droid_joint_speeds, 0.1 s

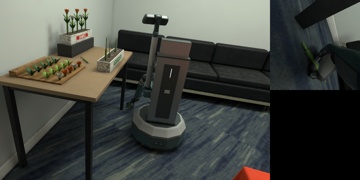R joints -37 110 54 -27 -37, 528 344 -1, 38 -17 -91, 41 91 0, 9, tips 17 29 106, 18 63 108, 6 44 74. Torso joints 188. Base. Camera -1659 235 1281, 90 3 -43, 8 -99 11

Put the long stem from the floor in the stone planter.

[0.00, 0.00, 0.00, 0.00, 0.00, 0.95, 0.010, 0.017, 0.000, 0.010, -0.022, -0.011, 0.000, 0.000, -0.020, 0.000, 0.000, 0.000, 0.00]
